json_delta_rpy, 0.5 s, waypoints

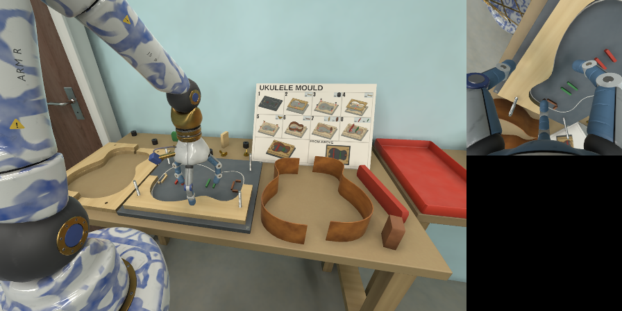R 368 -87 85, -1 2 -100, 99 15 -1, 100, tips 0 -58 146, 50 29 146, -50 29 146. Base. Camera -77 -302 463, 84 20 -51, 21 -98 -4

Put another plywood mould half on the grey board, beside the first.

{"arm": {"position": {"x": 42.8, "y": 121.4, "z": 3.9}, "rotation": {"roll": 0.1, "pitch": -0.5, "yaw": 33.0}, "grip": 0.72, "thumb": {"thumb_x": 0.0, "thumb_y": -1.5, "thumb_z": 0.0}, "index": {"index_x": 1.4, "index_y": 0.7, "index_z": -0.1}, "middle": {"middle_x": -0.4, "middle_y": 0.4, "middle_z": -0.1}}, "base": {"forward": 0.0, "left": -0.1, "turn_left": 0.0}}
